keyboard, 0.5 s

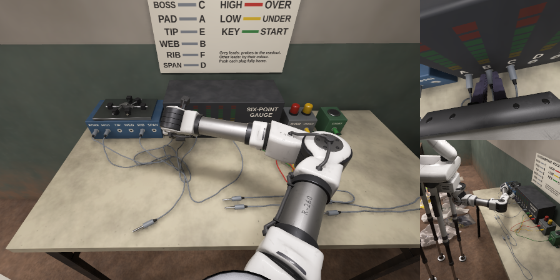R -96 500 571, 0 76 65, 100 -1 1, 12. Base. Head 20 44. Camera 1354, 0 69 72, 100 0 0

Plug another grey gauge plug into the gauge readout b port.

> f1 s3 k1 z15
